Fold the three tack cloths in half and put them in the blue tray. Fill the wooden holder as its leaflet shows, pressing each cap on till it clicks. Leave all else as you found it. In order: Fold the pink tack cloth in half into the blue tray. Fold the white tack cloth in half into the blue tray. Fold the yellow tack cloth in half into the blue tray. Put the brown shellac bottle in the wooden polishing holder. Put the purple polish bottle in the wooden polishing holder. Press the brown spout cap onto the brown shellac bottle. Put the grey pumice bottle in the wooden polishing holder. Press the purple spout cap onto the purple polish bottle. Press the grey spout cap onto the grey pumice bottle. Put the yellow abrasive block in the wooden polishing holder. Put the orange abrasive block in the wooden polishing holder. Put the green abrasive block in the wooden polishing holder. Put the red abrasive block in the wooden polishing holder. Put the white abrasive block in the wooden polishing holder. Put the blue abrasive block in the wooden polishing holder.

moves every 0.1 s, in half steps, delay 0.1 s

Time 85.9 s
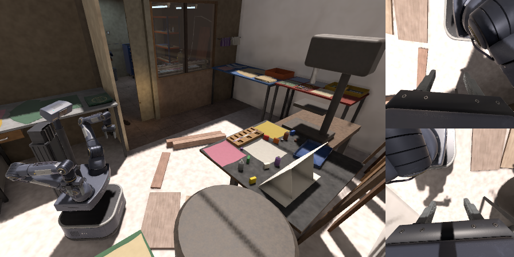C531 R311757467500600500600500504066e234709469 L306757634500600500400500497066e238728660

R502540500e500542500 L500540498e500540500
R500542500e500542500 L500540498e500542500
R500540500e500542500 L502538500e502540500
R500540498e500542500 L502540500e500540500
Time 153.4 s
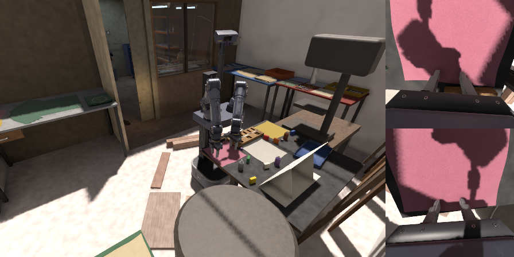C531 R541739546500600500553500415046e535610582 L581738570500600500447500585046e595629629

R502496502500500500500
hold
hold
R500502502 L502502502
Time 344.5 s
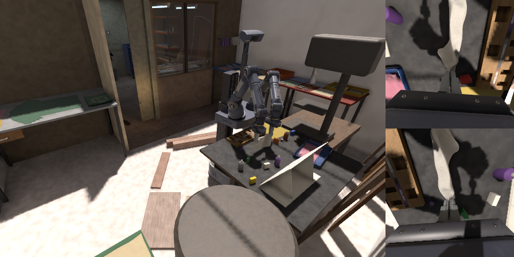C531 R619709557500600500552500414002e605594608 L655709581500600500446500584003e663613649

R500434500500496500500 L504434504
R498432502500496500500 L504432504
R498430500 L504430502
R498428500500496500500 L502428502500498500500e497484518
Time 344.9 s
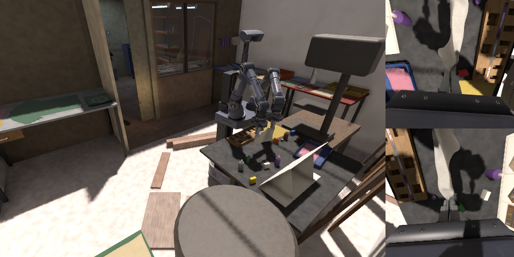C531 R619694557500600500554500416002e596589617 L656694581500600500445500584003e664608655

R498432500 L502432504e495486516
R500456502 L502456504
hold
hold
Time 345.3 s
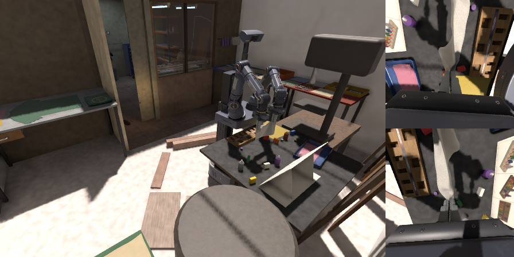C531 R618685556500600500555500417002e592588620 L656684581500600500444500583003e664606657

R500498502
hold
R500498504
hold
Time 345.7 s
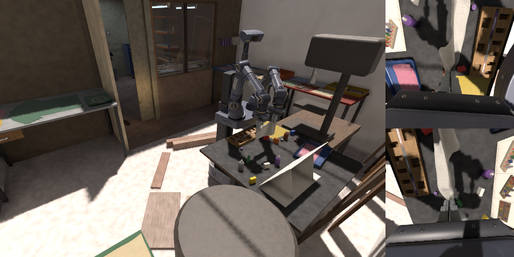C531 R618685556500600500555500417002e592588620 L656685581500600500444500583003e664606657

hold
hold
hold
hold
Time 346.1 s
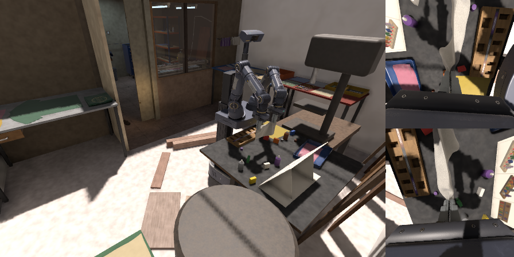C531 R618685556500600500555500417002e592588620 L656685581500600500444500583003e664606657

hold
hold
hold
hold
hold
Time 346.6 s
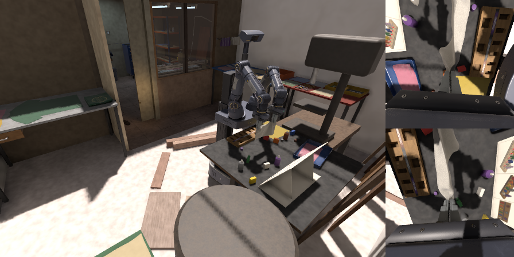C531 R618685556500600500555500417002e592588620 L656685581500600500444500583003e664606657

hold
hold
R532500502496498500500 L530498506498498498500
R562502502494496498500 L560500508496496498500
R580502503494494496500 L578502509494496498500
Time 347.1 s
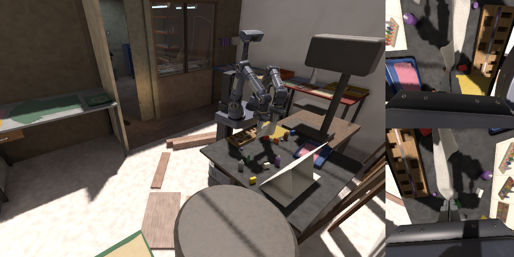C531 R624685556501600498556498417002e595588620 L662685582501600499443502582003e666605658

R580502503496496496500 L576504509494496496500
R576502505496496496500e550506497 L572502508496496496500
R576502503494496496500 L574502509496496496500
R576502503494496496500 L576502509494496496500
